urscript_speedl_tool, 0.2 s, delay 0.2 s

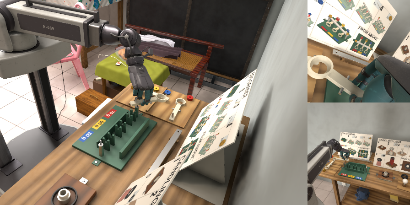R 8 544 711, -5 100 -6, 53 -2 -85, 15, tips 15 32 122, 24 62 123, 6 62 123, -8 28 66, -17 30 57. Base. Camera 658, 6 61 79, 100 -9 0

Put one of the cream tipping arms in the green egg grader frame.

speedl(in_tool([-0.132, 0.051, 0.015, 0.00, -0.14, -1.55]), a=5)
rq_move(253)
set_thumb([0.000, 0.000, 0.000])
set_index([0.000, 0.000, 0.000])
set_middle([0.000, 0.000, 0.000])
set_ring([0.000, 0.000, 0.000])
set_little([0.000, 0.000, 0.000])
set_base([0.000, 0.000, 0.00])
